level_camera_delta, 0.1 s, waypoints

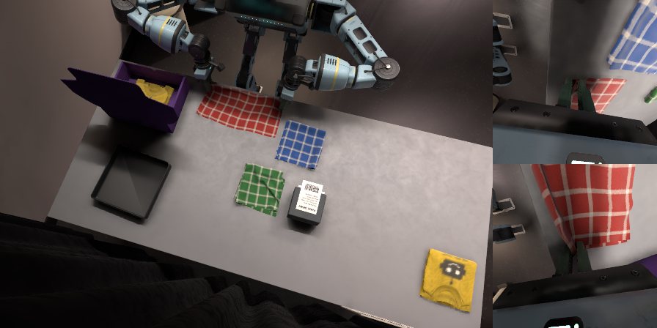R -213 1320 765, 7 95 -31, -25 -28 -93, 10. L 98 1319 674, -21 95 -23, -25 -28 -93, 12. Base. Camera 2142, -4 95 30, 100 4 0

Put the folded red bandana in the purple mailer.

R501496503501500500506 L501497504501500500504 B500500500
